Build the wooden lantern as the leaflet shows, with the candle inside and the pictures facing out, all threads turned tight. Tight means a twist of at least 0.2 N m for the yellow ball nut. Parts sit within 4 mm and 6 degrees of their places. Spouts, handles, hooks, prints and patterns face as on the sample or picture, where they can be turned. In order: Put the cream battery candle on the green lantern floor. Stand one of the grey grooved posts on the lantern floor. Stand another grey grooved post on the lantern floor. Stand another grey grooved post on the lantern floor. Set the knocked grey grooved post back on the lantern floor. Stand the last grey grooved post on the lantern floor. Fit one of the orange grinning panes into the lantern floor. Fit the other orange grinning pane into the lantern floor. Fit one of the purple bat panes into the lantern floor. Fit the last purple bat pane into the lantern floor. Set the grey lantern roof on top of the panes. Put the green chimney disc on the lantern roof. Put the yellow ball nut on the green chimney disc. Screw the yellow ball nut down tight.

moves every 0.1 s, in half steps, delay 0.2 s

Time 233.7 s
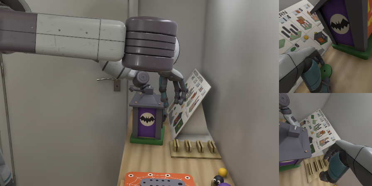C516 R538589537508599491577500564050t521523653i530593655m505593654e508516410 L528647628500600499416501554031t523477637i524406639m509445585e410536640

L498484499t500498499i500502499m500500499
L500486500t500497499i500503499m500500498
L500492500t500496499m500500497
Li501504499m500500497
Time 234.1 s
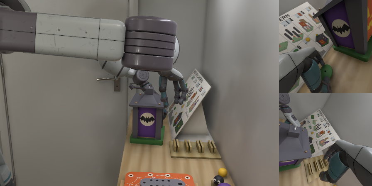C516 R538588537508599491577499564050t521523653i530593655m505593654e508516410 L528643628501600499416501554029t524476637i524408639m509445584e409534641

L498502499m500499497
hold
Lm500500498
Lm500500499
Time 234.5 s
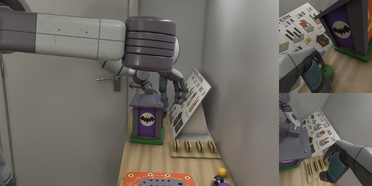C516 R538589537508599491577500564050t521523653i530593655m505593654e508516410 L528642628500600499416501554030t523476636i524408639m509444580e409534641

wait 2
Rt500499500i500502500
Rt500492502i501511502m501506501
Rt500479502i502524502m502518502
Rt500470499i503527500m503529501
Rt500474497i503524497m503529499
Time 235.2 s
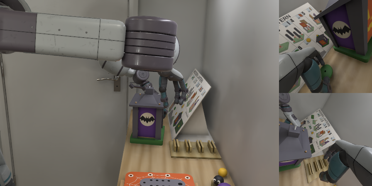C516 R538589537508599491577500564055t521520654i530596656m506594655e508516410 L528642628500600499416501554030t523476636i524408639m509444579e409534641

Rt500484497m502519498
Rt500493498
Ri500503499
hold
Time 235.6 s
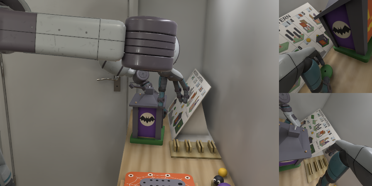C516 R538589537508599491577500564119t521488653i534627655m509627655e508516410 L528642628500600499416501554030t523476636i524408639m509444579e409534641

R501510488t500507501i500497500m500497500 L507488498e507488500
R503528470500498500500t500511502i500492501m500493500 L517466490e510478500
R510548450500490500500t500512501i500490500m500490500 L530440480500504500500e516472499
R519562434498476499500t500511500i500495498m500489500 L538420473500510500500
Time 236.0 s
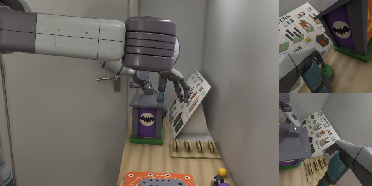C516 R538589537508599491577500564119t521488652i534627654m509629654e508516409 L528642628500600499416501554030t524476636i524408639m509444579e409533641

R533568430497468498500t500510500m500489500e485514434 L540412470500516500500t501495499
R549562432497464498500t500510500i500496499m500489500 L536408469499520502500
R562554437497464498500t500511500i500493500m500490500 L531406468497524500500
R570552440498466496500t500511500i500490500m500490500 L525408466497526500500e528472493
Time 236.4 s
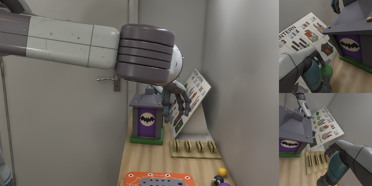C516 R542601524511599491566500575092t521504653i533616655m509616654e505520398 L535626623501600499419501559030t524476636i524407639m509444579e413527641

R574546441498466496500t500510500i500490500m500489500 L519408462497526500500e528468493
R577542440498466496500t500509500i500490500m500489500 L514404455499526502500e522468494
R577538440499468494500t500501500i500489500m500495500 L506410455499526502500e516472495
R569540444499470494500t500501500i500495500m500495500e500500497 L496422455498524503500e512476497
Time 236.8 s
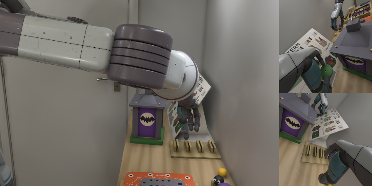C516 R556612512515598492545501590067t521517653i533605654m509602655e503520390 L541607616501600498432502573029t524476637i524407639m509444579e417521639

R566534449499470494500t500502500i500495500e498518499 L491426456496522502500e507476500
R565534454499470494500e492558494 L485428454497522500500
R558546453498470496500t500503500m500498500e482600494 L476432449499522502500
R544548461498476496500t500499500m500499500e482594501 L467434440498524503500
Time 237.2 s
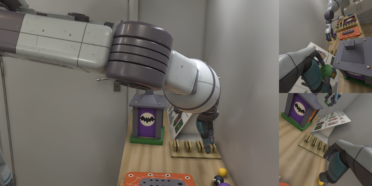C516 R572620500521598495523500597055t521520653i533596655m509594655e502521388 L541589606500600497445502584029t524476637i524407639m509444579e420515639

R529540474501482496500t500501500m500501500e488560509 L459432434496526502500
R513530490500488497500m500501500 L445446434496526502500
R502518497t500501500 L435464434498526503500
R502502501 L429488434499526502500
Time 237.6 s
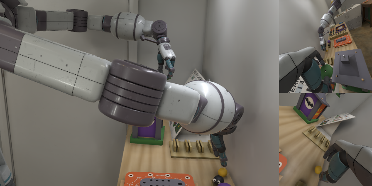C516 R582630492523597499504500600052t521522653i533594655m509594655e499539389 L533573592499600496463503593029t524476637i524407639m509444579e417510640

L431514436498526503500
L451536456498522503500e492510504
R500502500 L477546478498516503500e503510500
L493534492
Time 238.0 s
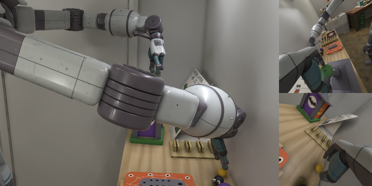C516 R582631492524597499503500600051t521523653i533594655m509594655e499540390 L520570580498600496479503598029t524476637i524407639m509444579e413510642

L497518498499504502500
L498506499
hold
hold
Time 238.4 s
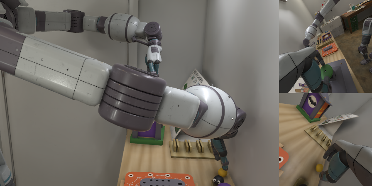C516 R583631492524597499503500600051t521523653i533594655m509594655e499540389 L516577577496600496487504599029t524476637i524407639m509444579e414512642

hold
hold
hold
hold
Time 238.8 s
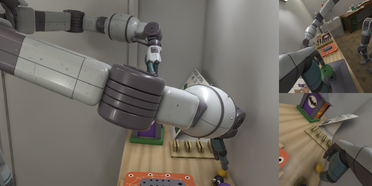C516 R582631492524597499503500600051t521523653i533594655m509594655e499540389 L516577577496600495487504599029t524476637i524407639m509444579e414512641

L500498500
L502496501
L502498501
hold
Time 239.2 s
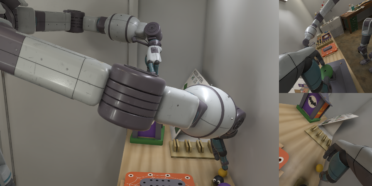C516 R582631492524597499503500600051t521523653i533594655m509594655e499540389 L516577577496600495487504599029t524476637i524407639m509444579e414512641

hold
R500510500 L497502500497500498500
R502520501 L497504500496500495500
R502524501 L497508500
R504520501 L500506500498500499500
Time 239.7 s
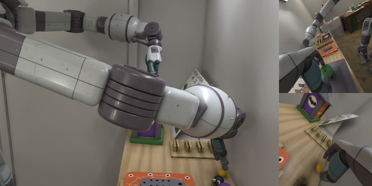C516 R583632492524597499503500600051t521523653i533594655m509594655e499540389 L516577577497600495487505599029t524476637i524407639m509444579e414512642

R504518498 L500506500
R503520500 L500506500
R502518501 L500506500
R502516501 L500506500
